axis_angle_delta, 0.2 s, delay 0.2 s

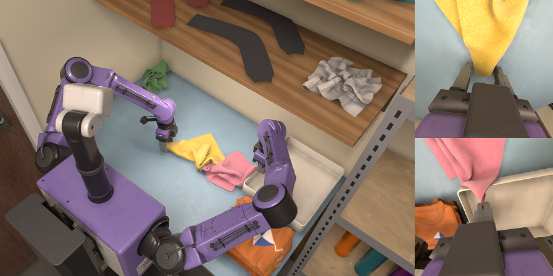R 562 -244 116, 0 -2 -100, 100 -5 0, 2. L 484 167 21, 0 0 -100, -95 -32 0, 54. Base. Camera -197 -507 1189, 53 37 -76, 61 -79 4

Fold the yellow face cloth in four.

right gripper: 0.2
left position: 0.0 0.0 -0.6; rotation: -0.24 -0.97 -0.02 0.1
base: 0.0 0.0 0.0
